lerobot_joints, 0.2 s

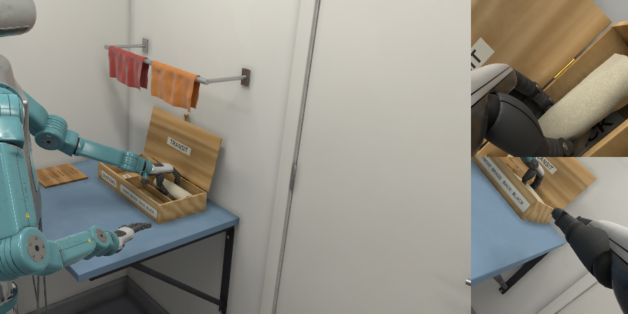R joints -2 45 -44 107 -15 -14 47, 364 -154 850, 34 23 -91, 75 52 41, 30, tips 56 104 74, 27 144 97, 5 154 102. L joints 40 10 -35 40 -34 -23 72, 665 237 851, 41 7 -91, -90 -14 -42, 32, tips 16 -21 125, 21 -68 126, 4 -67 126. Torso joints 425. Base. Camera -52 -1382 1675, 49 80 -36, 87 -49 9
{"right_j1.pos": -2.0, "right_j2.pos": 44.9, "right_j3.pos": -43.9, "right_j4.pos": 107.2, "right_j5.pos": -15.3, "right_j6.pos": -14.3, "right_j7.pos": 47.3, "right_grip.pos": 31, "right_thumb_x.pos": 55.9, "right_thumb_y.pos": 103.8, "right_thumb_z.pos": 74.4, "right_index_x.pos": 26.9, "right_index_y.pos": 143.5, "right_index_z.pos": 96.8, "right_middle_x.pos": 4.6, "right_middle_y.pos": 153.5, "right_middle_z.pos": 101.5, "left_j1.pos": 40.0, "left_j2.pos": 9.6, "left_j3.pos": -34.7, "left_j4.pos": 40.3, "left_j5.pos": -34.4, "left_j6.pos": -23.4, "left_j7.pos": 72.4, "left_grip.pos": 33, "left_thumb_x.pos": 15.9, "left_thumb_y.pos": -20.7, "left_thumb_z.pos": 125.2, "left_index_x.pos": 20.9, "left_index_y.pos": -68.2, "left_index_z.pos": 126.0, "left_middle_x.pos": 3.5, "left_middle_y.pos": -67.3, "left_middle_z.pos": 125.8, "t1.pos": 425.1, "forward.pos": 0.0, "left.pos": 0.0, "turn_left.pos": 0.0}

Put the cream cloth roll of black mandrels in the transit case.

{"right_j1.pos": -2.2, "right_j2.pos": 44.9, "right_j3.pos": -43.8, "right_j4.pos": 107.3, "right_j5.pos": -15.4, "right_j6.pos": -14.2, "right_j7.pos": 47.3, "right_grip.pos": 31, "right_thumb_x.pos": 55.9, "right_thumb_y.pos": 103.8, "right_thumb_z.pos": 73.9, "right_index_x.pos": 26.6, "right_index_y.pos": 143.6, "right_index_z.pos": 96.3, "right_middle_x.pos": 4.8, "right_middle_y.pos": 153.0, "right_middle_z.pos": 101.4, "left_j1.pos": 41.1, "left_j2.pos": 8.6, "left_j3.pos": -34.1, "left_j4.pos": 37.2, "left_j5.pos": -37.0, "left_j6.pos": -21.8, "left_j7.pos": 74.4, "left_grip.pos": 18, "left_thumb_x.pos": 18.0, "left_thumb_y.pos": -57.7, "left_thumb_z.pos": 112.2, "left_index_x.pos": 20.1, "left_index_y.pos": -45.2, "left_index_z.pos": 118.0, "left_middle_x.pos": 4.5, "left_middle_y.pos": -54.1, "left_middle_z.pos": 120.9, "t1.pos": 425.2, "forward.pos": 0.0, "left.pos": 0.0, "turn_left.pos": 0.0}
